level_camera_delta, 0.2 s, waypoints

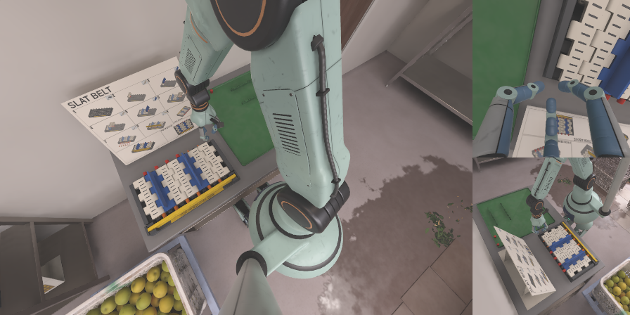R -120 583 355, 2 99 -10, -94 -1 -35, 27, tips 0 -21 146, 19 11 146, -18 11 146. Base. Head -34 68. Camera 1481, 0 92 38, 100 0 0

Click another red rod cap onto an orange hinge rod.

R527500519509548504501t500500500i500500500m499500500 B500500500 E501500
